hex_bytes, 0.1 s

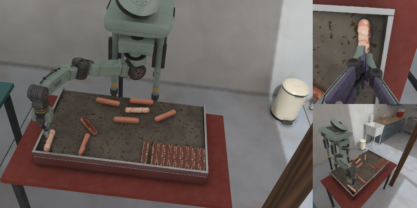R -423 1194 1049, 0 100 0, -100 0 3, 0. Base. Camera 1284, 6 68 73, 100 -9 0

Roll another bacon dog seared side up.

7ED80684E79A7F47FEFF6800800800
